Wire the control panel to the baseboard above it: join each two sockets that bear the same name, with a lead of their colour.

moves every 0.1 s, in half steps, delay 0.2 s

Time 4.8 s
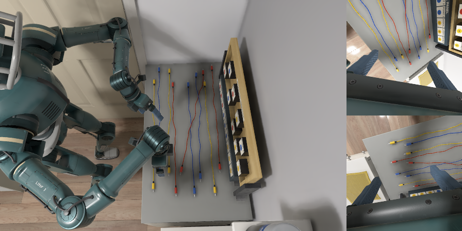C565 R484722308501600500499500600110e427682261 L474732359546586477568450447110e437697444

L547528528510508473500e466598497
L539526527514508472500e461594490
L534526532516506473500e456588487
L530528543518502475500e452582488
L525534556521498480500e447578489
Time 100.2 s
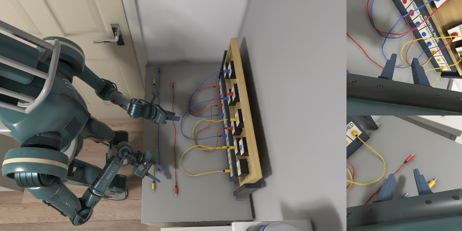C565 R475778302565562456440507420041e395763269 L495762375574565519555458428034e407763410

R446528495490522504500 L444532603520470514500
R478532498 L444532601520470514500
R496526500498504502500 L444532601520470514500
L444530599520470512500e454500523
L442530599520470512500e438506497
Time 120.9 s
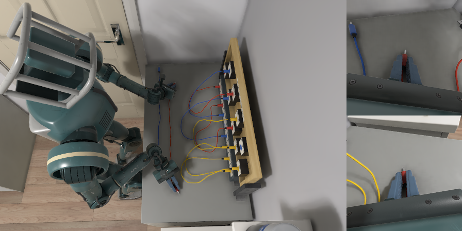C565 R497791290544560433417500445011e412765282 L494791434542560568585499448011e406761434

Le475514433
L498502500e483508457
Le493504483
hold
hold
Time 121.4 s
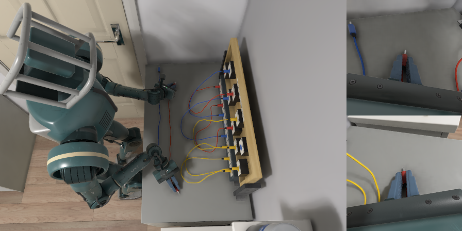C565 R497791290544560433417500445011e412765282 L494791433542560568585499447011e399765418

R502502502
R503492509504496499500 L503492496500504502500
R505478519509492495500 L506478489500510502500
R511454532516488490500 L514454476500516500500
R515434547522482487500 L520438465500524498500
R515426555527480486500 L525426460500528498500
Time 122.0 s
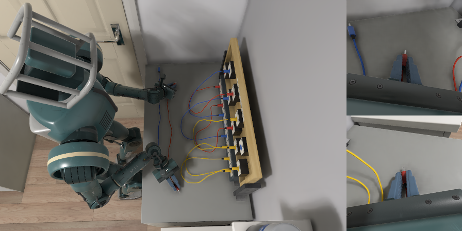C565 R497789292547561437418503443011e412765282 L495789432544561566583500445011e399765418

R517424558529478485500 L526420456500532500500
R518430560529478485500 L523428449500532500500
R520442564527478484500 L515446444500532500500
R521454568527478484500 L507470436500534500500
R523464571529478485500e520500499 L503492434500534500500
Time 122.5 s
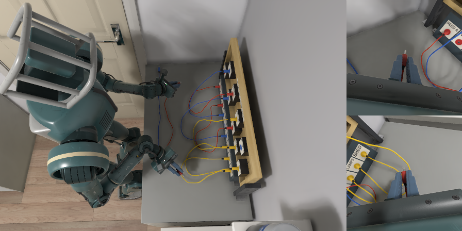C565 R502770307565567463432528432011e414765284 L501770421560560552566500425011e404765421

R523472571529478486500 L515510446500532500500
R524476573529478486500 L536520463500532500500
R524476575529478485500 L556526481500532500500e522492528
R522478573529478485500 L568528495500530500500e531490532
R522476573529478485500 L573524502498526500500e542488529
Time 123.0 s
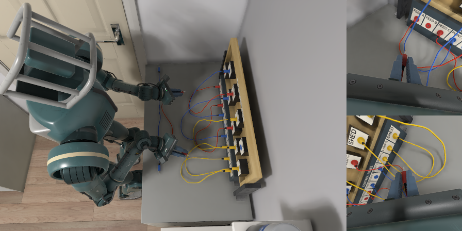C565 R508761326578562495452555431011e418765285 L505768406573560532540500408011e405764425

R522476573529478485500 L574520506498522500500e547488524
R525476571529478485500 L574516508500518500500
R528478563529478485500 L574516508500514500500
R540484551527478484500 L574514506500514500500
R553490537527478486500 L572514506500514500500
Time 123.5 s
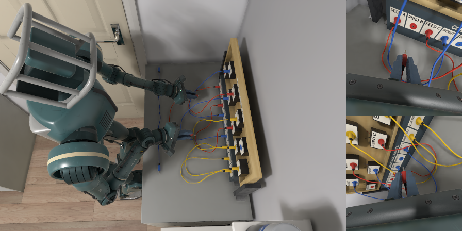C565 R514754346584547527475577442011e422766286 L524774406579560514518500402011e417761432

R565494523527478486500 L568514507500512500500
R569498511527480486500 L561512508500512500500e543482499
R554502503520486489500 L544508505e531488497
R535500498511492494500 L526504502500504500500e520492499
R516500499505496497500 L512502500
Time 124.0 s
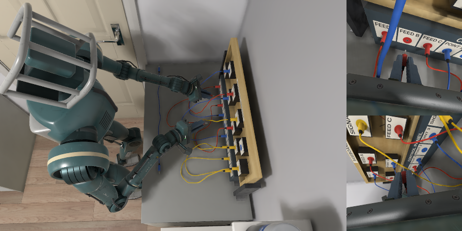C565 R529752356581526553496592461011e434763278 L543778407580560504505500400011e431756434

R506500499
hold
hold
hold
hold
hold
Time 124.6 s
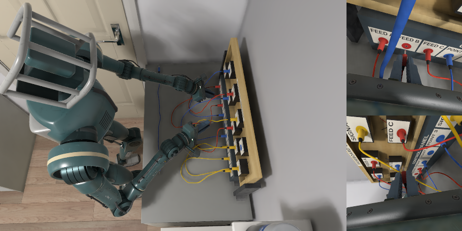C565 R534752356579520558501594466011e438762274 L547779408580560503504500400011e433754433

L498502500
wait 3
L506498501498504500500
L510498502
L512500502500504500500
L510500500
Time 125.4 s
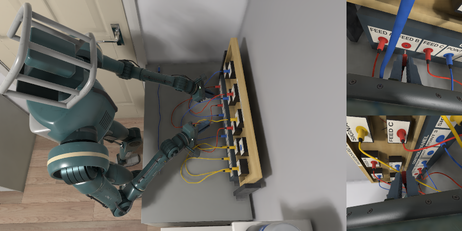C565 R534752356579521558501594466011e438762274 L547779408580560502502500400011e434754434

L510500500
L510500500
L512498500
L510498500
L508498501
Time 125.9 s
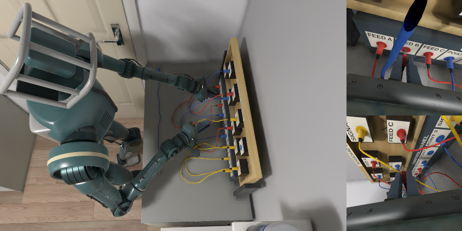C565 R534752356579521558501594466011e438762275 L550779408580560500501500400011e436753434

L504498501500500500500
hold
hold
L510498502
L516498501
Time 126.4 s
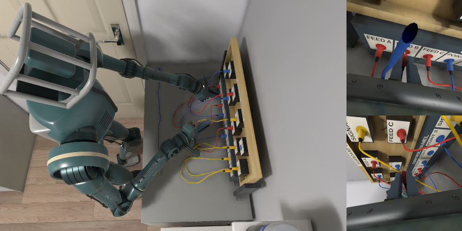C565 R534752356579521558501594466011e438762275 L551779408579561500501500400011e437752434

L520496501
L520494501
L522494502
L524492502
hold
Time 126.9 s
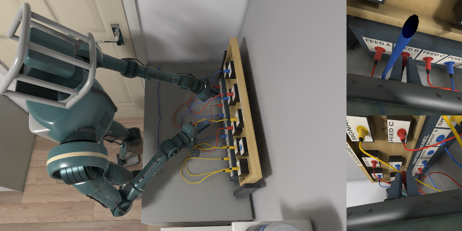C565 R533751356579520558501594466011e438762275 L553779408578562500501500400011e439751433

L522492502
hold
L520492503
L514494502
L506496501
L502496500
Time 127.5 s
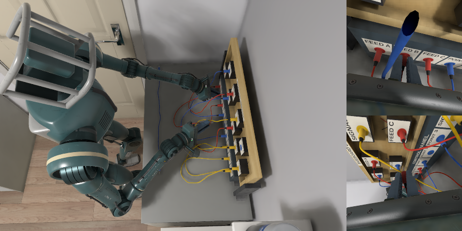C565 R533751356579520558501594466011e438762275 L554779408578563500501500400011e440751433

L498498502
hold
hold
L498498500500500500514
hold
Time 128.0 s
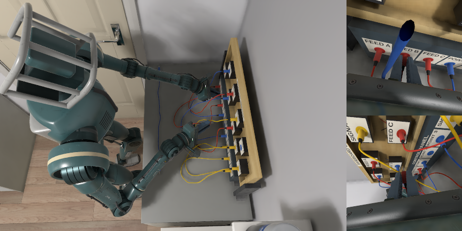C565 R534752356579521558501594466011e438762274 L554779408579561500501500400011e439752433

hold
hold
L498500500
L484496499e484508499
R498500500 L465490500
